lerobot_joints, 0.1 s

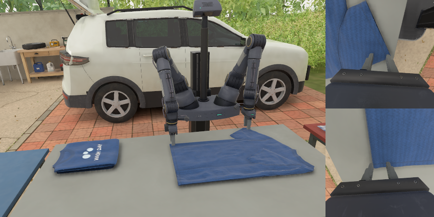R joints 11 36 -6 109 -30 32 -81, 425 -304 38, 0 0 -100, 100 1 0, 37. L joints -17 34 -22 135 -33 15 -59, 313 205 38, 0 0 -100, -100 -1 0, 37. Torso joints 530. Base. Camera 1630 -439 747, -92 7 -38, 9 99 -5
{"right_j1.pos": 11.2, "right_j2.pos": 36.1, "right_j3.pos": -6.0, "right_j4.pos": 109.2, "right_j5.pos": -29.7, "right_j6.pos": 32.5, "right_j7.pos": -81.4, "right_grip.pos": 34, "left_j1.pos": -16.8, "left_j2.pos": 34.0, "left_j3.pos": -21.8, "left_j4.pos": 134.7, "left_j5.pos": -33.3, "left_j6.pos": 14.8, "left_j7.pos": -58.7, "left_grip.pos": 34, "t1.pos": 529.6, "forward.pos": 0.0, "left.pos": 0.0, "turn_left.pos": 0.0}

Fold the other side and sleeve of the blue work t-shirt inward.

{"right_j1.pos": 11.4, "right_j2.pos": 37.6, "right_j3.pos": -6.4, "right_j4.pos": 108.9, "right_j5.pos": -30.2, "right_j6.pos": 31.1, "right_j7.pos": -81.1, "right_grip.pos": 34, "left_j1.pos": -16.7, "left_j2.pos": 36.5, "left_j3.pos": -22.7, "left_j4.pos": 134.6, "left_j5.pos": -33.9, "left_j6.pos": 12.2, "left_j7.pos": -58.2, "left_grip.pos": 34, "t1.pos": 529.6, "forward.pos": -0.1, "left.pos": 0.2, "turn_left.pos": 0.0}
